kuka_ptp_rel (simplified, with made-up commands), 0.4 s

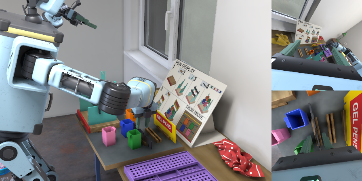R joints 89 51 -89 97 -95 69 -45, 481 -247 104, 0 20 -98, 100 0 0, 36. L joints 40 69 17 138 -82 60 33, 391 250 505, 65 -69 -31, -57 -72 40, 110. Torso joints 473. Base. Camera -66 -1401 804, 38 85 -38, 92 -40 1

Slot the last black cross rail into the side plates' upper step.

R: PTP_REL {A1 -3.51, A2 -1.65, A3 -0.91, A4 -3.20, A5 -2.11, A6 -3.52, A7 -1.27}
L: PTP_REL {A1 -0.08, A2 -0.05, A3 0.12, A4 0.01, A5 0.02, A6 0.06, A7 -0.02}
